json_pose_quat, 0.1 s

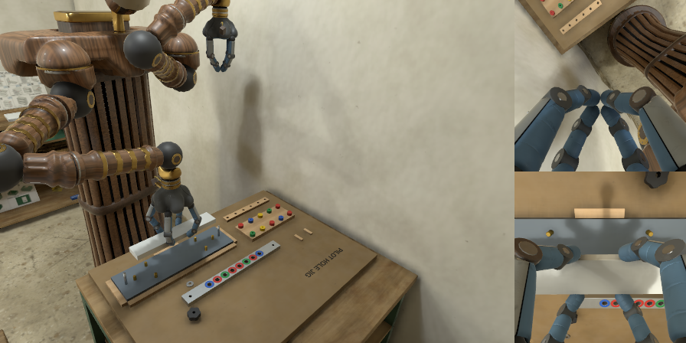R 458 -185 160, 0 0 -100, 84 55 0, 76, tips 0 -48 179, 47 -1 178, -2 47 178, -49 1 178. L 290 253 621, 0 0 -100, 0 -100 0, 10, tips 0 14 179, 14 0 178, 0 -15 179, -14 0 178. Base. Camera 1169 -782 867, -49 74 -46, 82 57 4
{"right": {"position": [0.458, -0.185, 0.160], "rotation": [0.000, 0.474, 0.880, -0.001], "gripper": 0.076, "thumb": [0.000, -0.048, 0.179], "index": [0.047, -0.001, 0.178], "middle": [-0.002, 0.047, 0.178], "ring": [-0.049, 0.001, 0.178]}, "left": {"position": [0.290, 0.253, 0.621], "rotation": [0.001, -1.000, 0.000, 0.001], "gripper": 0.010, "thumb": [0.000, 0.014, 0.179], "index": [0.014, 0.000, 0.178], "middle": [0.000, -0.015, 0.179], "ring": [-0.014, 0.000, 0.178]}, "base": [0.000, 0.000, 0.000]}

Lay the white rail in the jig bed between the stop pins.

{"right": {"position": [0.457, -0.186, 0.137], "gripper": 0.061, "thumb": [0.000, -0.033, 0.174], "index": [0.029, 0.011, 0.171], "middle": [0.011, 0.027, 0.170], "ring": [-0.029, -0.012, 0.171]}, "left": {"position": [0.289, 0.252, 0.622], "index": [0.015, 0.000, 0.179], "ring": [-0.015, 0.000, 0.179]}}
